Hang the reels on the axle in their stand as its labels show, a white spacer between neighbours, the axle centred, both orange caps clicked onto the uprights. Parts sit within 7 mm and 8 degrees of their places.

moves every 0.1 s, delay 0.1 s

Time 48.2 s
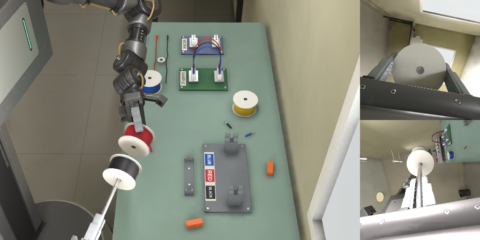C548 R451771417530494595502600505010e373730349 L473769473520507402497400493087e469754603

hold
hold
L497501493500500501500
L494501486
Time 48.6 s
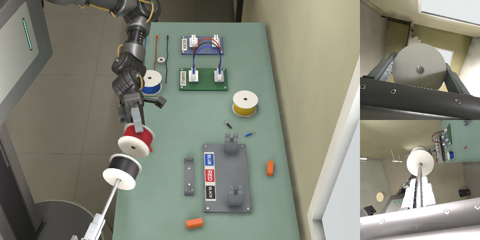C548 R451771417530494595502600505010e373730349 L473768472521505402498400495087e468755602

L493501483
L494500485
L494500485
L493500483
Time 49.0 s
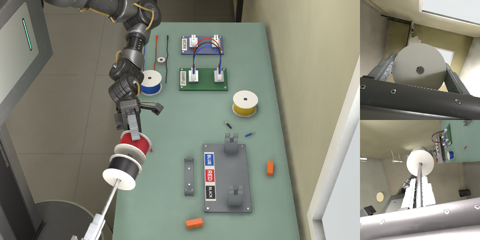C548 R451771417530494595502600505010e373730349 L471769466521505402499400495087e468759596

L492501479e503508477
L492501476
L492501477
L493500481
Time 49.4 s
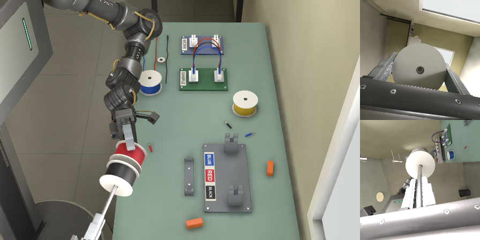C548 R451771417530494595502600505010e373730349 L468770458521505402499400495087e469762587

L495500487
L496500492
L498500496
hold
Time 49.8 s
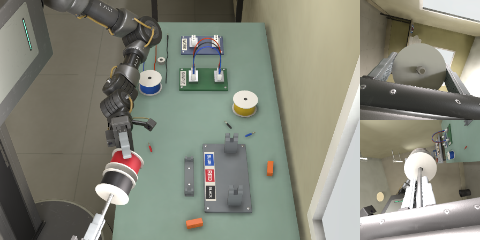C548 R451771417530494595502600506010e373730349 L466770452521505402499400495087e469765581

hold
hold
L499500501500500500523
hold
hold
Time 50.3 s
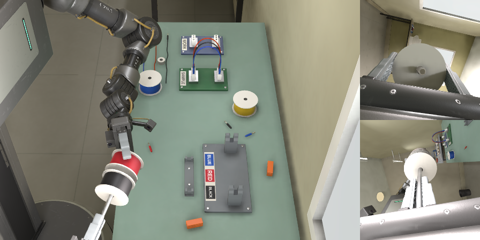C548 R451771417530494595502600506010e373730349 L466770451521505402499400495088e469765581

hold
L500500503
L505499516
L509498531500500500460
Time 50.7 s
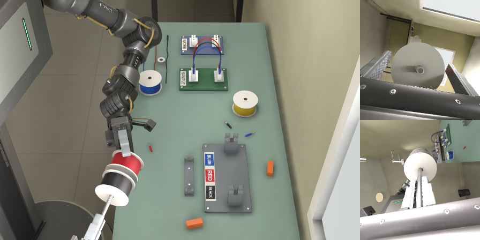C548 R451772417530495595502600505010e373730349 L466770452521505402499400495110e469765581

L513499546501500500460e501479546
L513502555503499500460e499473553
L511508558508498501460
L507515558512498501474
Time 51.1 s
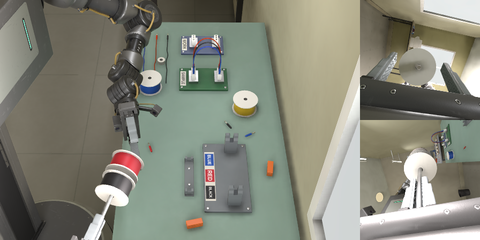C548 R451772417530495595502600505010e373730349 L471770468522507403499400492081e469758597

L504519557515498501500
L503521558516498501500
L503521558516498502500
L503521559516497502500
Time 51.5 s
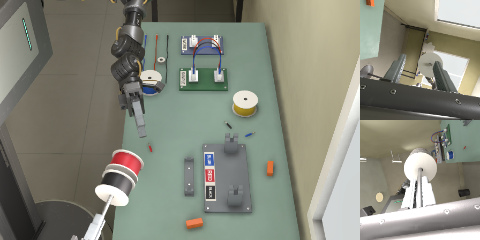C548 R451772417530495595502600505010e373730349 L473777491524526407501404474055e464745618

L503521560516497502500e482463536
L503521559516498502500
L504520558515498502500
L503521559516498502500
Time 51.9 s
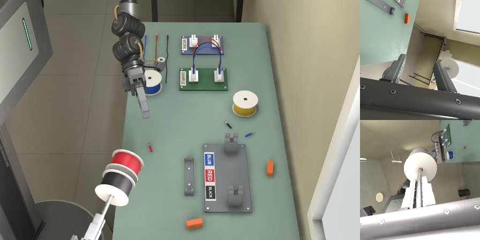C548 R451772417530495595502600505010e373730349 L474785512527544414505410456055e456730633

L503521560516497501500
L503520561516497501500
L503520561516498502500
L503520560516498502500
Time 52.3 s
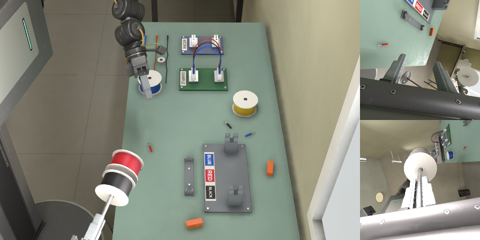C548 R451772417530495595502600505010e373730349 L475793536528562427508422438055e446719644

L503520559516497502500
L503520560516497502500
L503520560516497502500
L503519561516498501500
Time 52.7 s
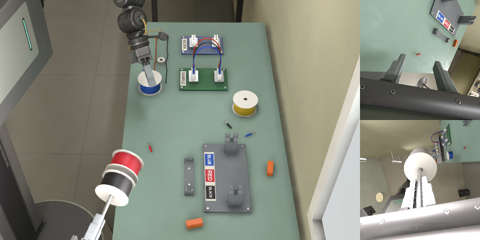C548 R451772417530495595502600505010e373730349 L477802564529579445513440421055e437710649

L503519561516498501500
L503519561516497502500
L503519561516497502500
L503518561516497502500
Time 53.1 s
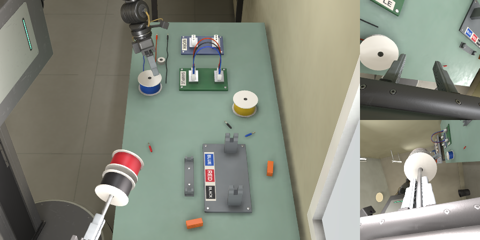C548 R451772417530495595502600505010e373730349 L478809585529588462517456411055e432706652

L502518561516498501500
L502518561516497501500
L502517561516497502500
L502516559515497502500
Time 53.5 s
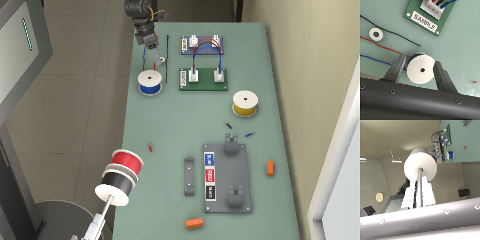C548 R451772417530495595502600505010e373730349 L479816610527595483521477405055e430704652

L503514550513498501500
L501511539511499501500
L500506522
L500502508
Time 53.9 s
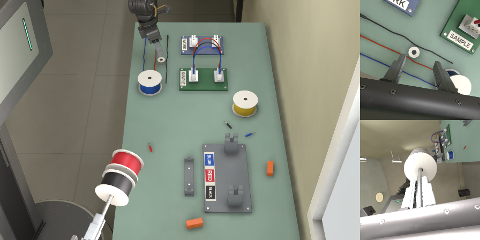C548 R451772417530495595502600505010e373730349 L480823633525597504524498403055e431705652

hold
hold
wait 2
L500500499
hold
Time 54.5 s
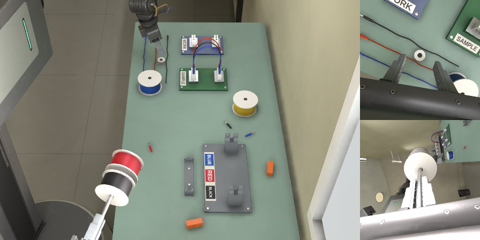C548 R451772417530495595502600505010e373730349 L480824635525597506524500403055e431706652

hold
hold
L501512500
L503525500500499500500
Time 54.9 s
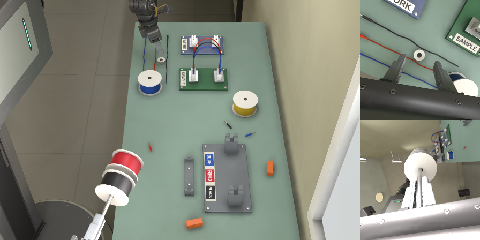C548 R451772417530495595502600505010e373730349 L480824635525597506524500403055e432706652

L503532500
L502532501
L500526501
L500519500
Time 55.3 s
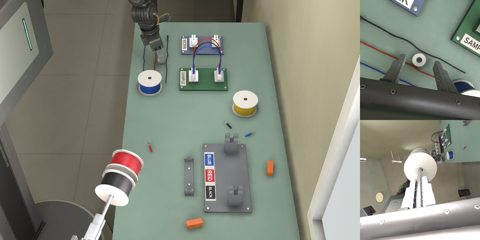C548 R451772417530495595502600505010e373730349 L481833635525597506525500403055e437713649

L499510500
hold
hold
L500500500500500500460
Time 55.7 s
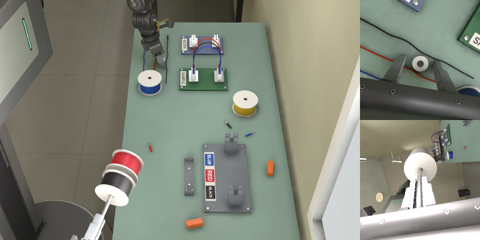C548 R451772417530495595502600505010e373730349 L481840635525597506525500403055e439717648

L500500500500500500460
L500499500500500500460
L499499500500500500463
hold
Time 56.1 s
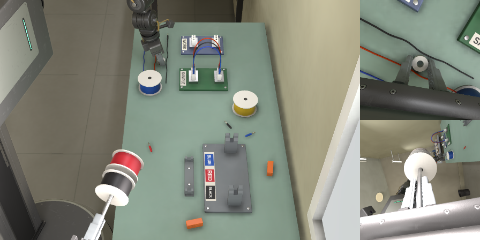C548 R451772417530495595502600505010e373730349 L481840635525597506525500403030e439717648

hold
L500500500
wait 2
L500484500
L499467498498501500500
L497451492493502500500
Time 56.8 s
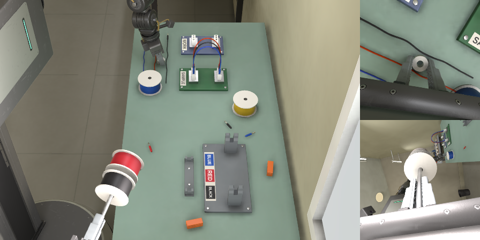C548 R451772417530495595502600505010e373730349 L482839635525597506525500403028e438716648

L495447483487504500500
L495450469483505500500
L495458457482505501500
L496469447483505501500
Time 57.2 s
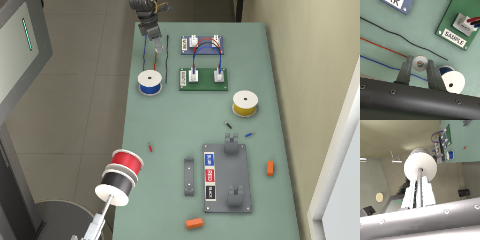C548 R451772417530495595502600505010e373730349 L480819629525596491521486403028e429702653

L498476441483505501500
L497481438484505500500
L497483438485505500500
L496483439485504500500
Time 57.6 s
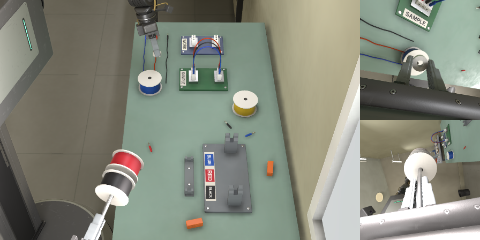C548 R451772417530495595502600505010e373730349 L479808606523592468515464408028e427699653

L496483439485504501500
L496483438484504501500
L497483439485505501500
L497483439485505500500
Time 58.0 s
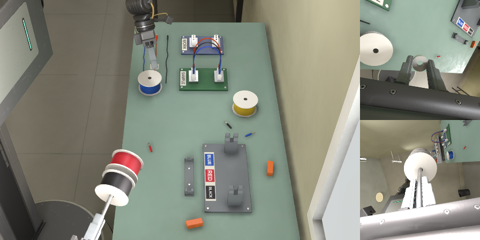C548 R451772417530495595502600505010e373730349 L478801581520584449510447416028e431703652

L497482440485504500500
L495482440485504500500
L495481440485504500500
L496481440485504500500e525521485
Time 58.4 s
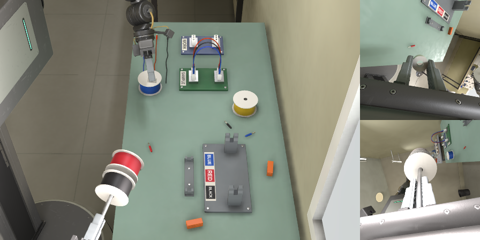C548 R451772417530495595502600505010e373730349 L476794557516572432506431428028e438710649

L496482440485504501500
L497481440485505501500
L496482441485505500500
L496481441485504500500
